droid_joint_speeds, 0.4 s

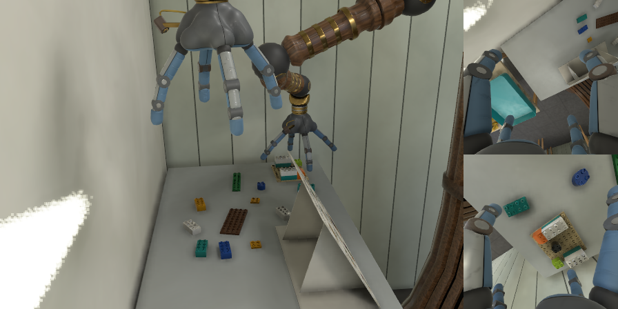R joints 3 72 124 118 124 71 143, 269 -601 99, 0 0 -100, -8 -100 0, 195, tips 0 -110 179, 146 0 157, 0 109 179, -145 0 159. L joints 32 98 -83 82 97 -98 141, 773 152 551, 0 0 -100, 0 -100 0, 195, tips 0 110 179, 110 0 179, 0 -110 179, -110 0 179. Torso joints 486. Camera 964 912 769, -25 -90 -37, -96 28 -5

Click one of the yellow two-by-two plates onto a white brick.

[-0.02, -0.01, -0.02, 0.01, 0.00, 0.03, 0.01, 0.14, 0.000, 0.042, 0.001, 0.000, 0.000, 0.000, 0.000, -0.045, 0.001, 0.000, 0.000, 0.000, 0.00, 0.00, 0.00, 0.00, 0.00, 0.00, 0.00, 0.00, 0.000, 0.000, 0.000, 0.000, 0.000, 0.000, 0.000, 0.000, 0.000, 0.000, 0.000, 0.000, -0.003]
